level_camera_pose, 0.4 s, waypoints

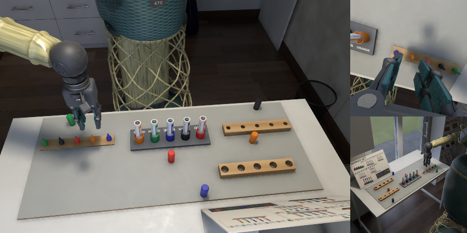R -246 654 545, 1 100 0, -99 1 -12, 35. Camera 781, 2 76 65, 100 -2 0
R438663386501600500401501488035

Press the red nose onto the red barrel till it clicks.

R424673386500600500401500488035
